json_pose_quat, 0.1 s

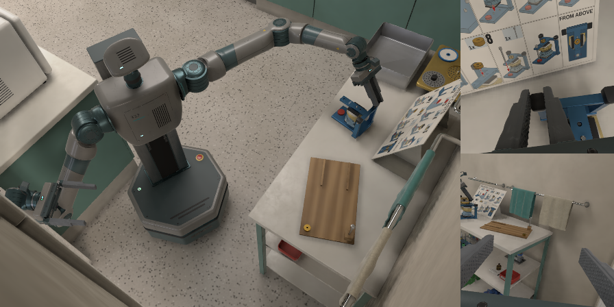R 392 -350 298, 56 82 -8, 83 -56 3, 128. L 510 868 153, 60 14 -79, 23 -97 0, 20. Base. Camera 1214 -120 1551, -49 20 -85, 49 87 -8
{"right": {"position": [0.392, -0.350, 0.298], "rotation": [0.307, -0.645, -0.354, -0.604], "gripper": 0.128}, "left": {"position": [0.510, 0.868, 0.153], "rotation": [0.037, -0.939, -0.111, -0.324], "gripper": 0.020}, "base": [0.000, 0.000, 0.000]}

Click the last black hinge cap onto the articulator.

{"right": {"position": [0.392, -0.350, 0.297]}, "left": {"position": [0.510, 0.866, 0.153], "gripper": 0.000}}
